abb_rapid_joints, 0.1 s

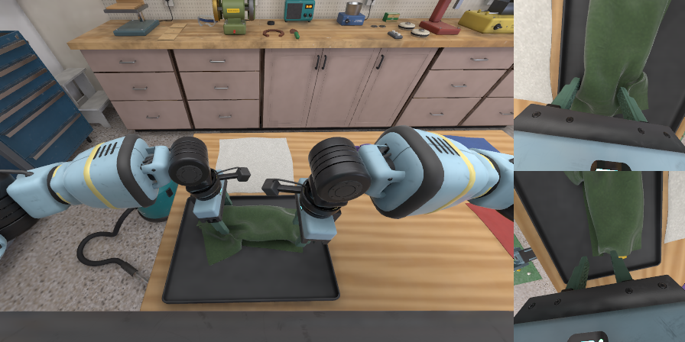R joints 100 35 -84 128 80 -90 2, 358 -94 942, 2 9 -100, 100 -1 2, 40. L joints 93 35 -83 113 77 -81 -15, 423 81 890, -1 -21 -98, -100 2 1, 70. Torso joints 447. Base. Head 0 49. Camera 169 0 1358, 66 0 -75, 0 -100 0
T_ROB_R: MoveAbsJ [99.6,35.3,-83.8,128.0,80.4,-90.2,2.2], vmax, fine, tool0;
T_ROB_R: g_MoveTo 39.5;
T_ROB_L: MoveAbsJ [92.6,34.7,-83.0,112.6,77.2,-80.5,-14.6], vmax, fine, tool0;
T_ROB_L: g_MoveTo 69.7;
Set_torso [446.7];
Set_base [0.0,0.0,0.0];
Set_head [-0.1,48.7];

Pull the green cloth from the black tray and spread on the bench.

T_ROB_L: MoveAbsJ [92.9,34.8,-82.8,112.8,77.5,-80.9,-14.5], vmax, fine, tool0;
